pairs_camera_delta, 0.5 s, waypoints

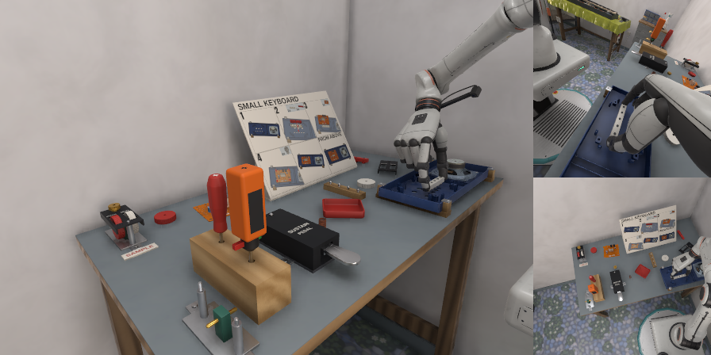R 453 3 872, 22 97 10, -75 24 -62, 59, tips 21 12 176, 21 119 178, 9 64 89, -14 60 79, -31 60 72. Camera 364, -4 -94 -33

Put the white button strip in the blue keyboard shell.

position x=+0 y=+12 z=+5 rotation rx=-0.5 ry=+0.0 rz=+0.1 grip=-15 thumb thumb_x=+1 thumb_y=+17 thumb_z=-1 index index_x=+1 index_y=-16 index_z=-1 middle middle_x=+0 middle_y=+0 middle_z=+0 ring ring_x=+0 ring_y=+0 ring_z=+0 little little_x=+1 little_y=+0 little_z=+0
